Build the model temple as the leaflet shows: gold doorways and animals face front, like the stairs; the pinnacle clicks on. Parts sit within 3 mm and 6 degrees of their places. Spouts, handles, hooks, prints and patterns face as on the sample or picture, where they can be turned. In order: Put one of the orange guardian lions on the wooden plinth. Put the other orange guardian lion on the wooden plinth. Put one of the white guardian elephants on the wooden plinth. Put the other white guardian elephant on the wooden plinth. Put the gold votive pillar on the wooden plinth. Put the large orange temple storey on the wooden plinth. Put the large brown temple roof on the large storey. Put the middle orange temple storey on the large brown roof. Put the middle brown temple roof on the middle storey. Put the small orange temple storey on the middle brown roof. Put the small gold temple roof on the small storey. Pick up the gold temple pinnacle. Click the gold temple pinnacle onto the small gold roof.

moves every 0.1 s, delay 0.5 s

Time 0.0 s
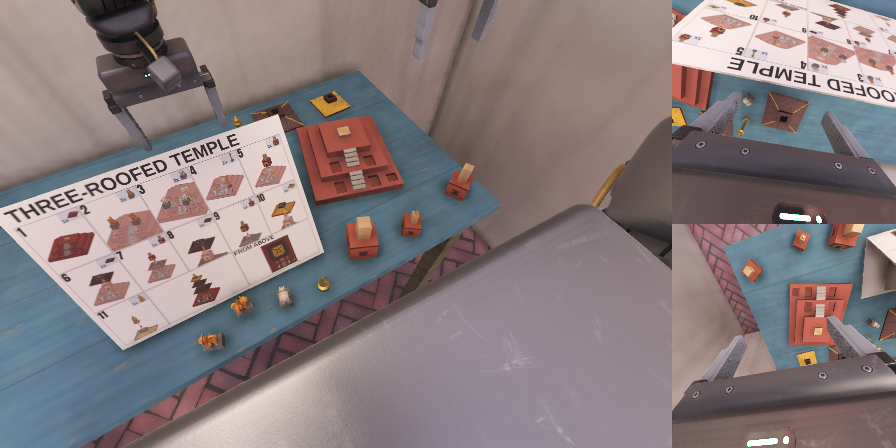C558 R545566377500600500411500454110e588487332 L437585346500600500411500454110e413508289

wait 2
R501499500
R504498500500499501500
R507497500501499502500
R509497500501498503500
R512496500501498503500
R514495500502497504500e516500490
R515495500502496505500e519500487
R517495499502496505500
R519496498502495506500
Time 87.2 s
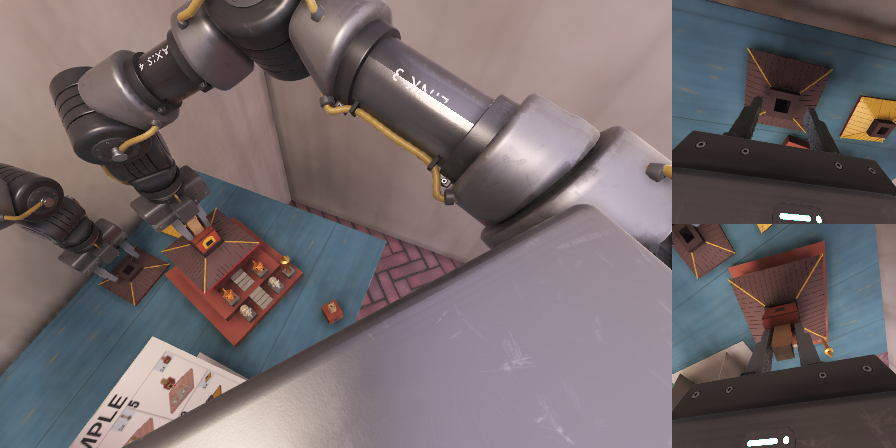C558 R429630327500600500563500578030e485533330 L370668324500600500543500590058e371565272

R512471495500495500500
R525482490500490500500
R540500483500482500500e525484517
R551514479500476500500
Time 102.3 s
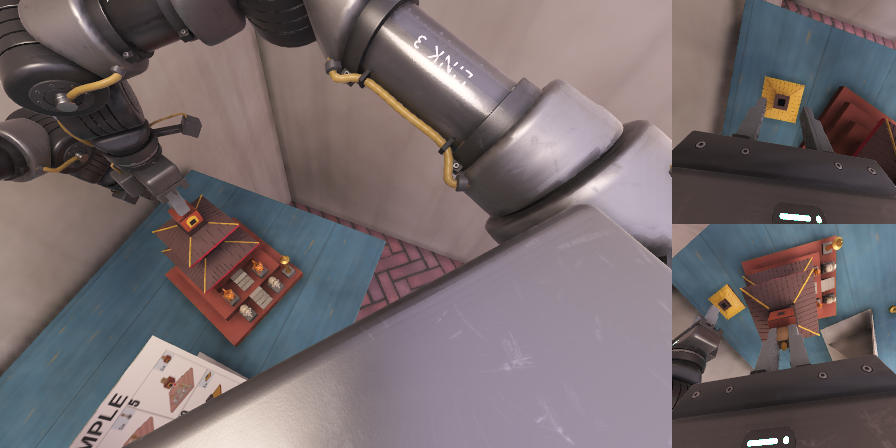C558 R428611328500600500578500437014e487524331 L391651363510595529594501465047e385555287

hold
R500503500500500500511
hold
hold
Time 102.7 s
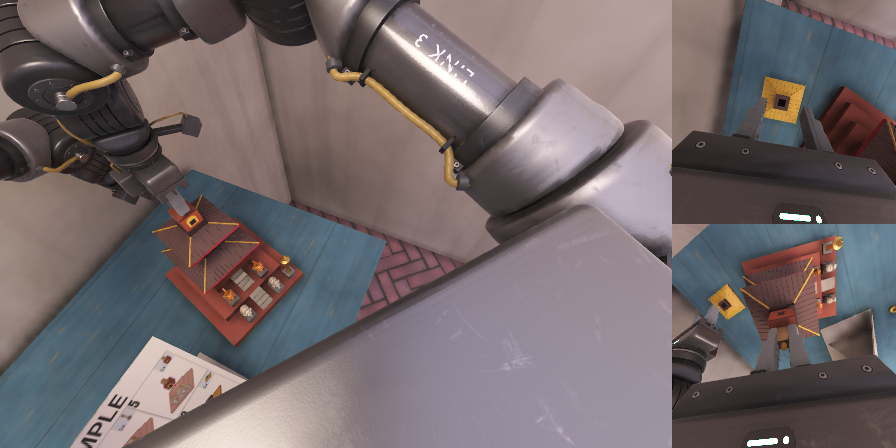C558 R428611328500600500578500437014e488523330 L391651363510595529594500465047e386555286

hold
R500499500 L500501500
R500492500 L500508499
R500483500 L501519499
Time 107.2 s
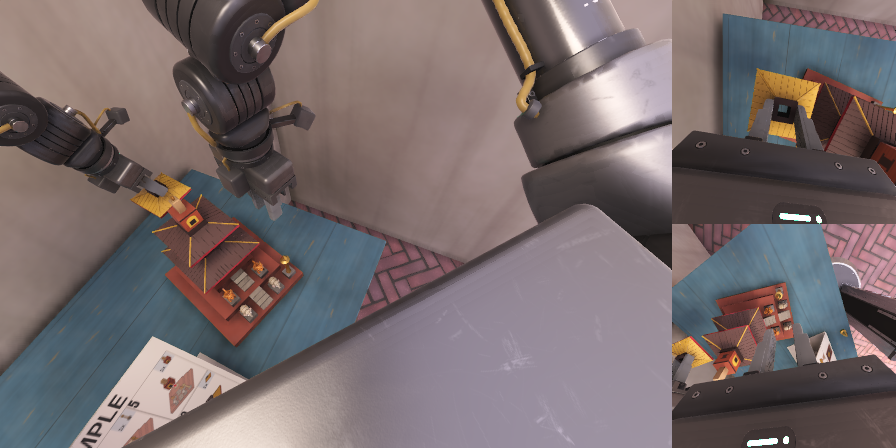C558 R471601320500600500578500437025e522509347 L404621349516595527585500447029e374532275

L507480494
L503491497
hold
hold
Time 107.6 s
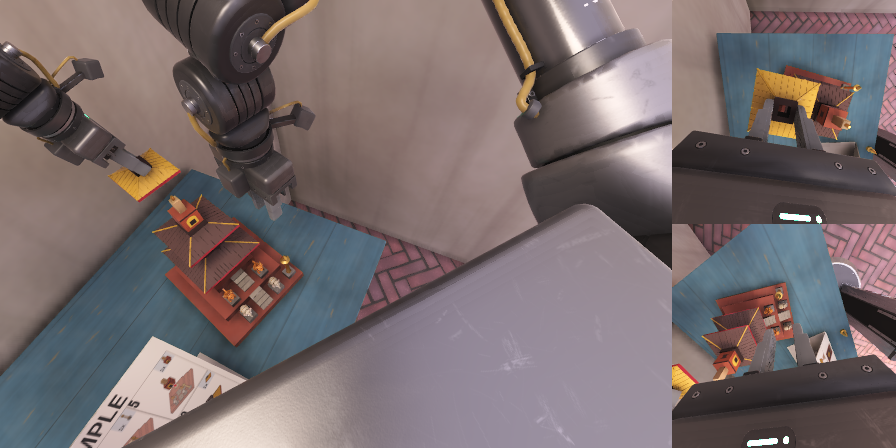C558 R471601320500600500578500437025e521509347 L411597342519595525579501438029e374516269

hold
L505499496
L511499491
L520500484
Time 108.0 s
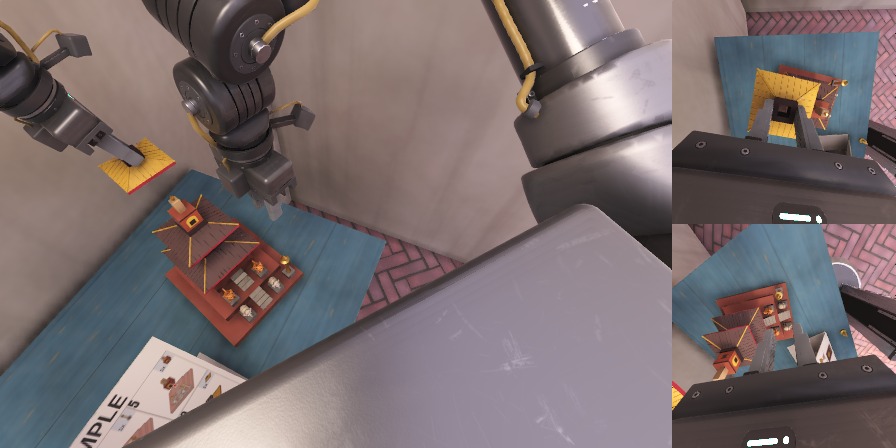C558 R471601320500600500578500437025e522509347 L413592340519595524578500437029e375512267

L528500477500501499500
L529501475
L526502478
L518504485
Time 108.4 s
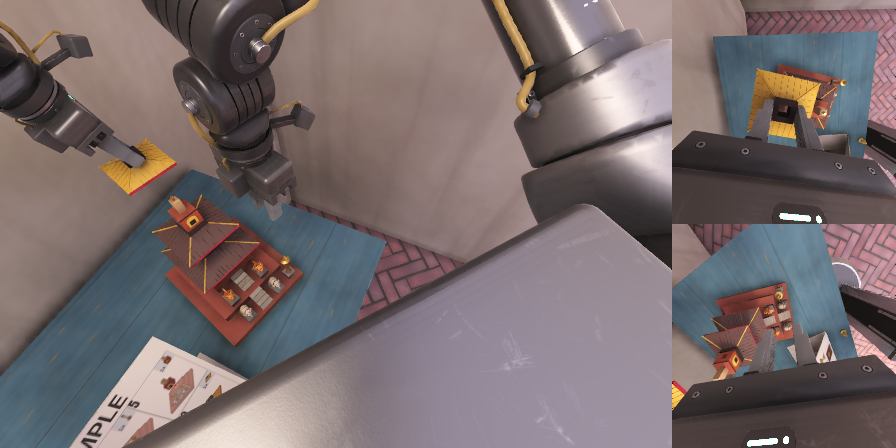C558 R471601320500600500578500437025e522509347 L415592339519595524578500437029e375512267

L510505492
L504507497
L501507499
L500508499
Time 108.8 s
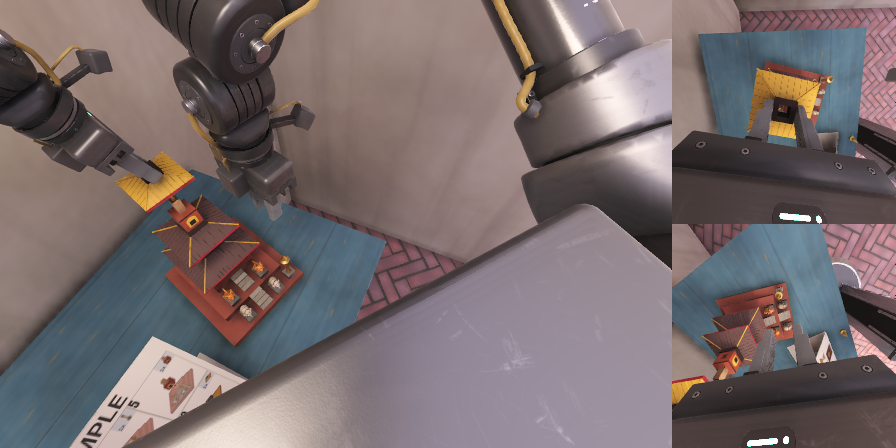C558 R471601320500600500578500437025e522509347 L426592330520595524577500436029e374512266

L500509499
L500513500
L500516501e500507504
L500519500
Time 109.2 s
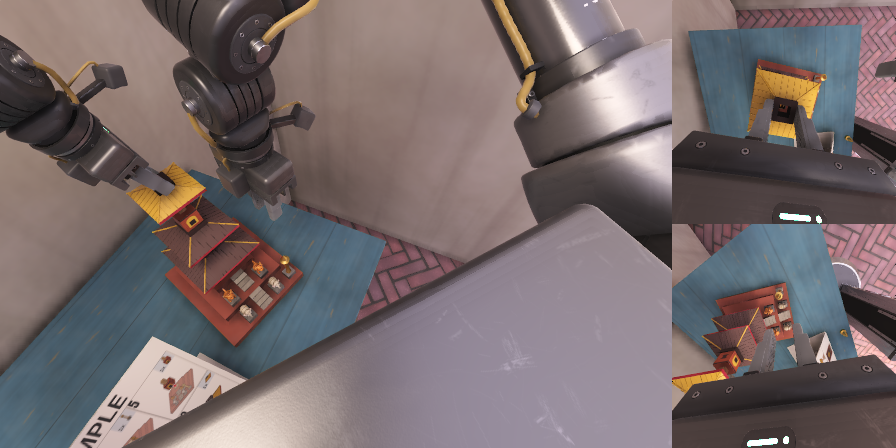C558 R471601320500600500578500437025e522509347 L429595327520595524577500436029e374513266

L500518500
L500514500
L500508500
hold
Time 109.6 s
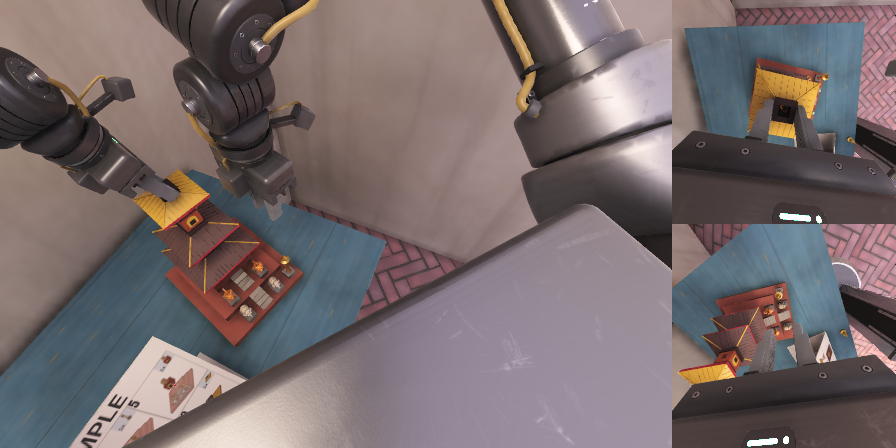C558 R471601320500600500578500437025e522509347 L429600327520595524577499436029e374516268

hold
L501500500500500500511
hold
hold
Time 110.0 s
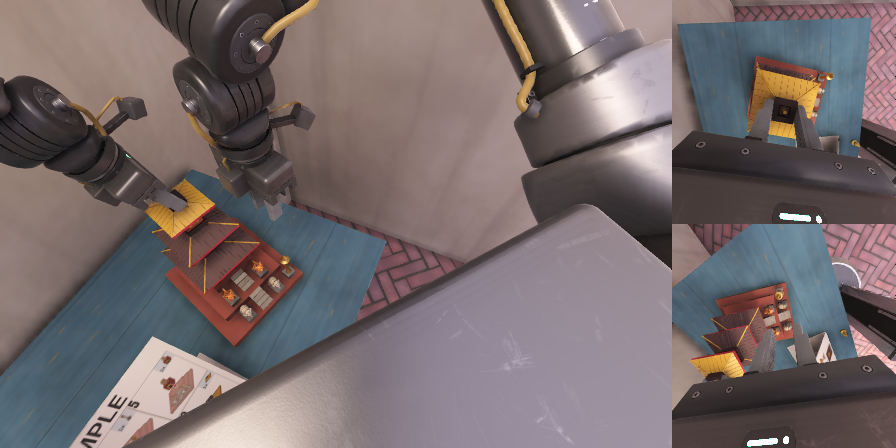C558 R471601320500600500578500437025e522509347 L429606327520595524577499436029e373520270

L500500500
R500501500500500500510
R501507498 L500494499
R502516494500501500500 L500487500
R505531486500503500500 L500478500
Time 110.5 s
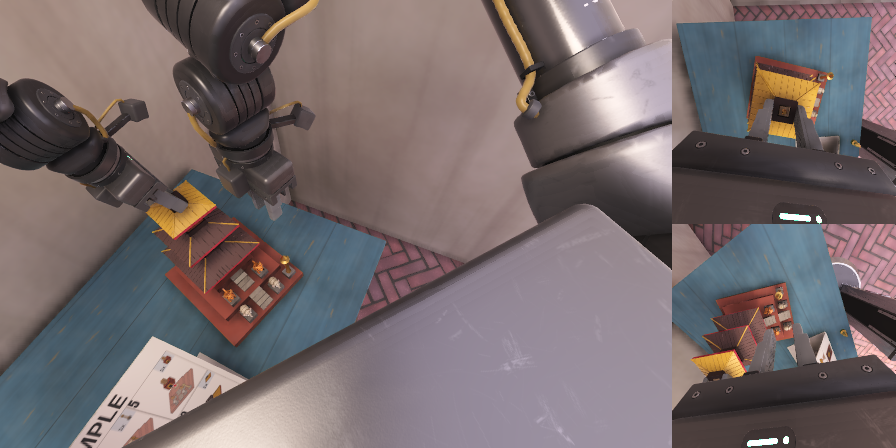C558 R471601320500600500578500437025e522509347 L429606327520595524577499436039e373520270

R508544477500505500500 L500474500
R509551472500507500500e473537501 L500479499
R510555469500508500500e469541497 L500486500
R510557468500508500500 L500493500
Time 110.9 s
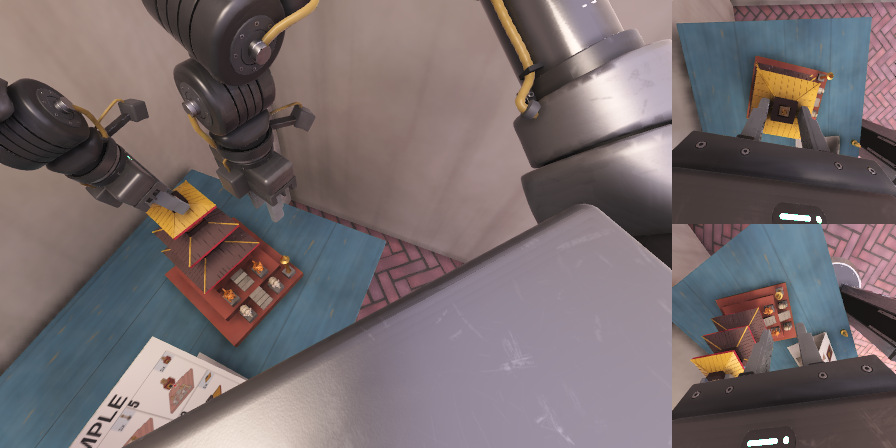C558 R472602319500600500578500437035e520511348 L429605327520595524577499436040e373518269

R510557468500508500500
R510557469500509500500 L500500500
R511555469500508500500
R509549472500506501500
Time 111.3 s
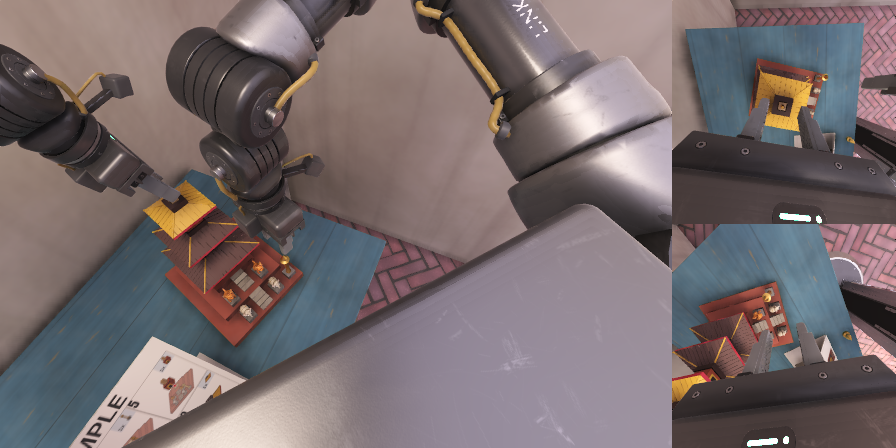C558 R475621310500600500572500431035e510526348 L429596327520595524577500436040e374513267

R507540478500504501500
R505528487500503500500
R503518494
R501508498
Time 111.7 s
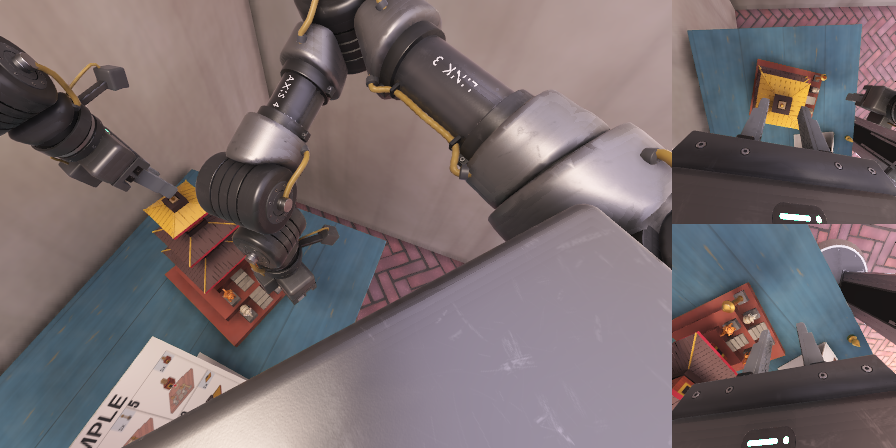C558 R479645296501600500563500423035e498549344 L429595327520595524577499436040e374512266

hold
R500500500
hold
B500500501
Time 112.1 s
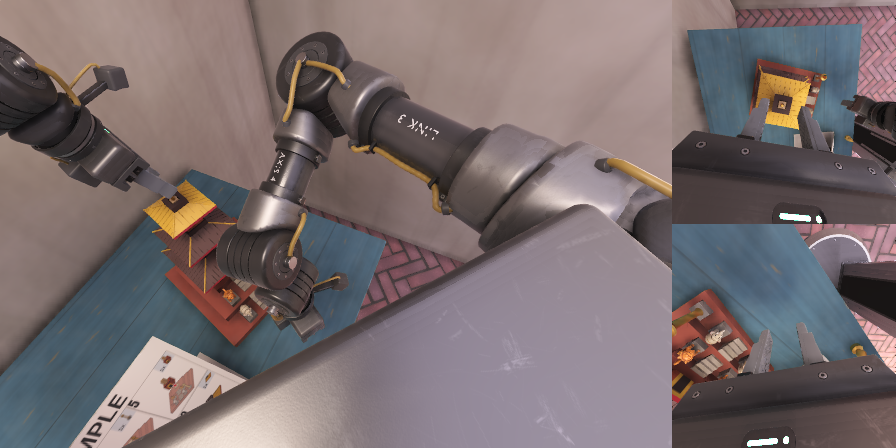C558 R482660289500600500559500419035e495563341 L429595327520595524577499436040e374512267

B496500508
B489500521
L500499498 B480499538
B473499553
R499498496 L499497494501499500500 B467498563
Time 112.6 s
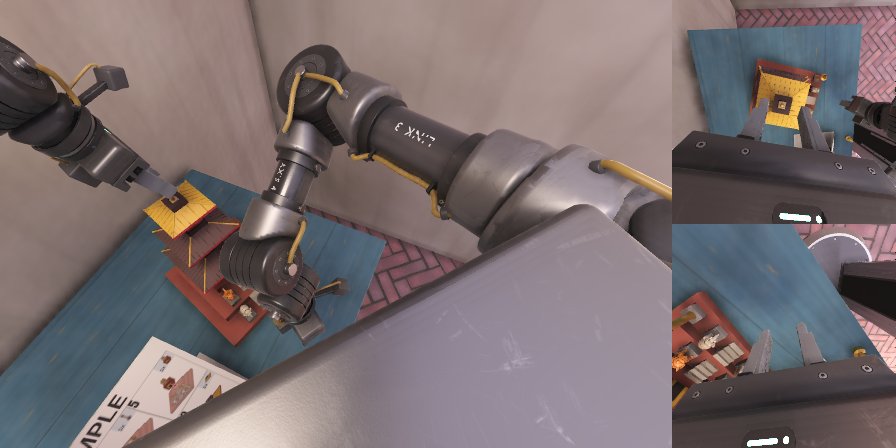C558 R482662288500600500559500419035e495564340 L429595327520595524577499436040e374513267

L499499496 B463497571
R500500499500499500500 B461497576
Re498497499 L501500500 B460497576
B461497573
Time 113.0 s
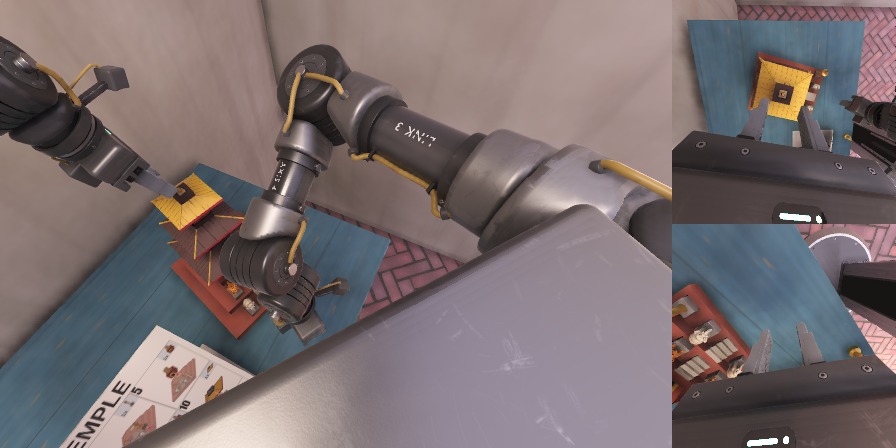C558 R482662288500600500559500419035e493564337 L429595327520595523577499436040e374512261

B465497567
B469498558
B475498545
B483499531
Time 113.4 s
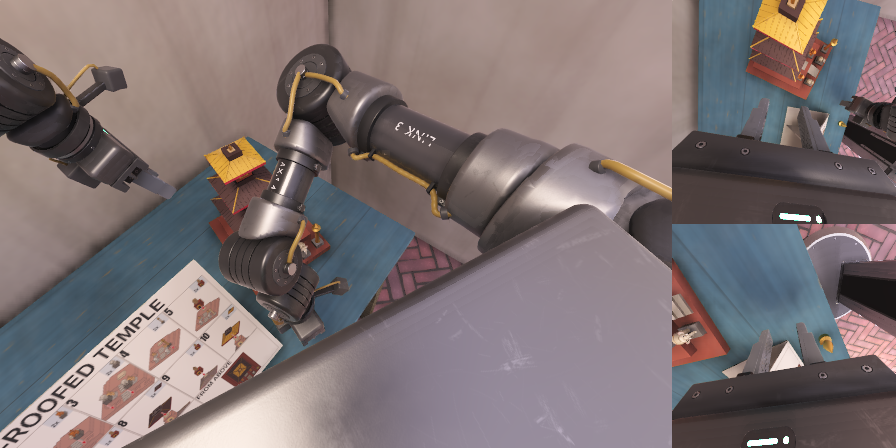C558 R482662288500600500559500419035e493563338 L428595327520595524578499437040e374513260

L502501504 B491499516
R501500503500501500500 L502501504
hold
hold
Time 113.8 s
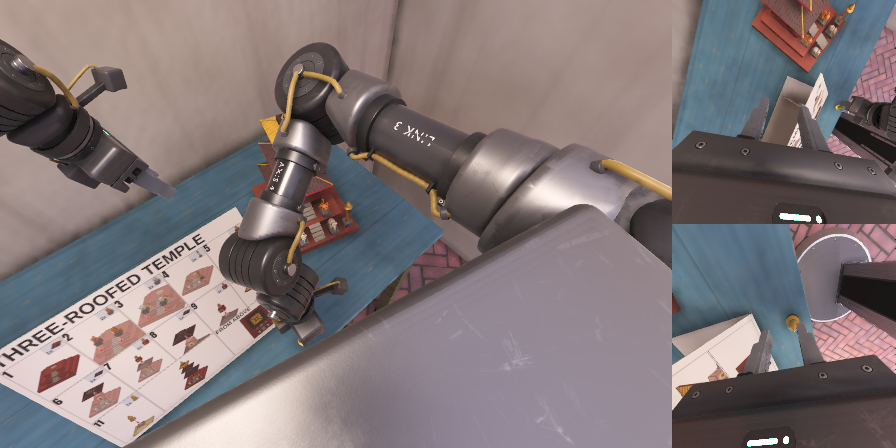C558 R482662289500600500559500420035e493563340 L428595327520595525578500437040e374513264

hold
R500500498
hold
hold
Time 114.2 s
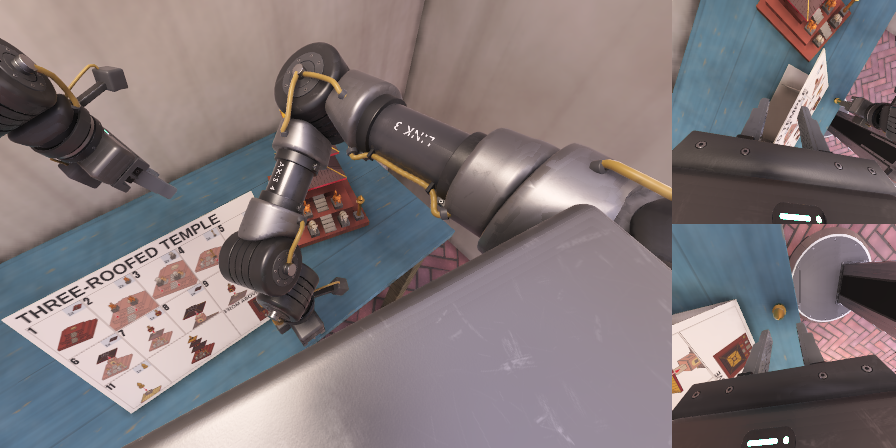C558 R482662289500600500559500419035e494563340 L429595327520595524578500437040e374513267

hold
R502507504500501500500 B500500500
R503515507500502500500
R503526506
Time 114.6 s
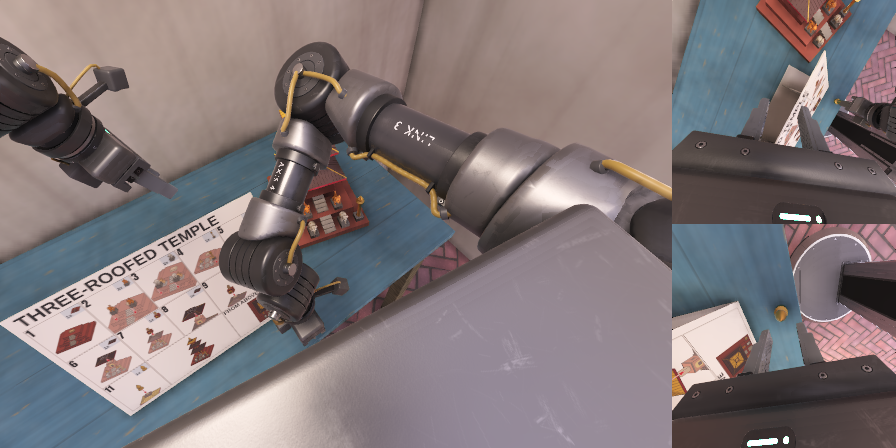C558 R482662289500600500559500419035e494563340 L429595327520595524578500437040e374513267

R502533503
R501530501
R500521500500500501477
R499509500
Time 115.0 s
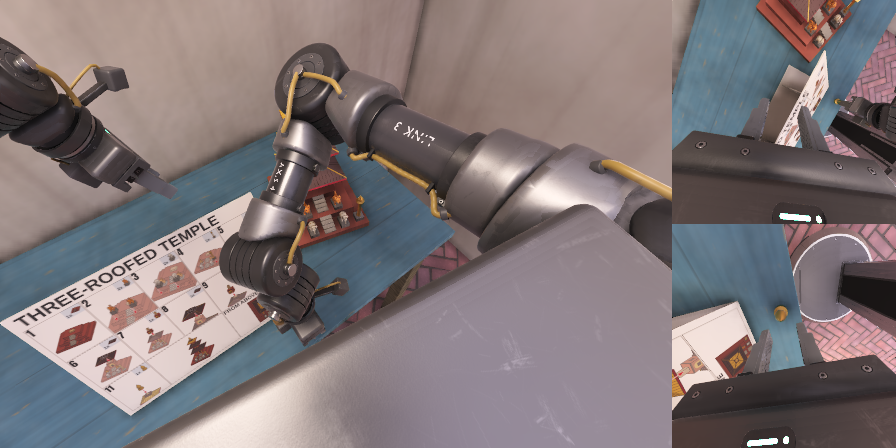C558 R482664289501600500558500418035e496566341 L429595327520595524578500437040e374513266

R500503499
hold
R501499499
R500494501
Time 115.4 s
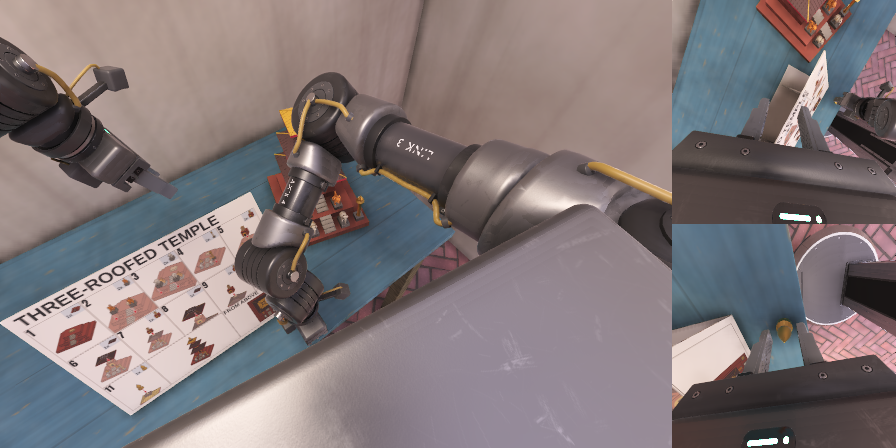C558 R483676291501600500557500418035e499576340 L429595327520595524578500437040e374513266

R500486504500500500490
R500474515500501500500e505473512
R501466527500502500500e513462519
R501460540500503499500
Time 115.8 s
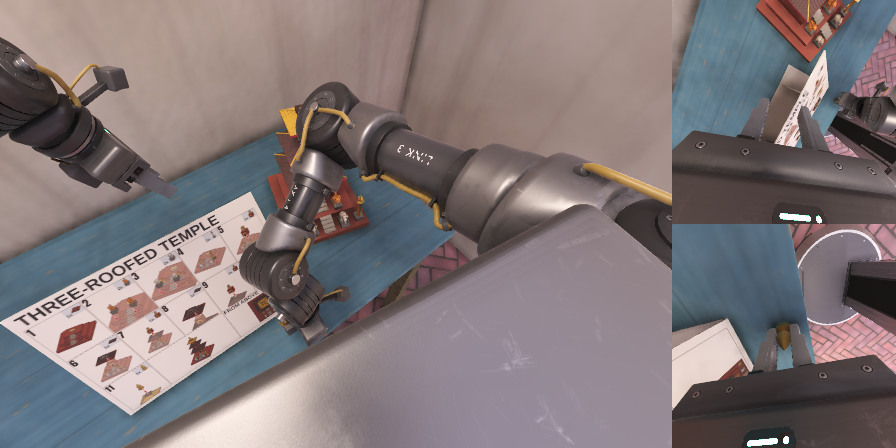C558 R483677291500600500557500418018e500576341 L429595327520595524578500437040e374513267

R501458547500503499500
R501458550500503500500
R502457551500504500500
R501457550500504500500e538454515
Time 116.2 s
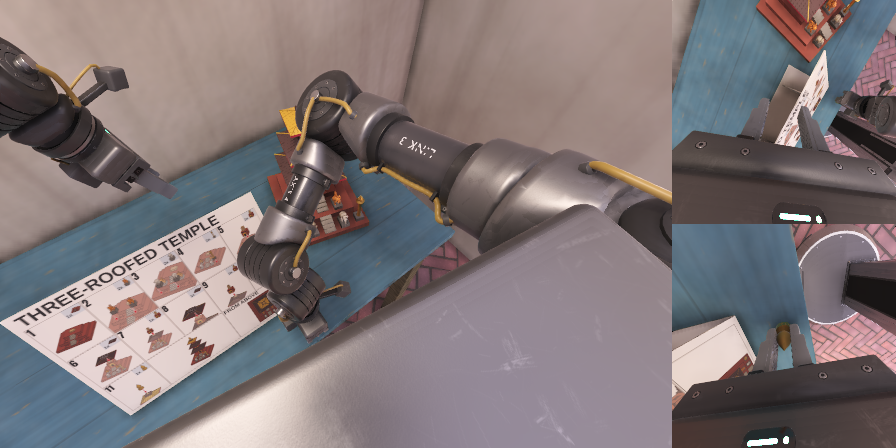C558 R483669295500600500557500418018e502567345 L429595327520595524578500437040e374513267

R501457549500504500500
R500456550500504500500
R501457549500504500500
R501457549500505500500
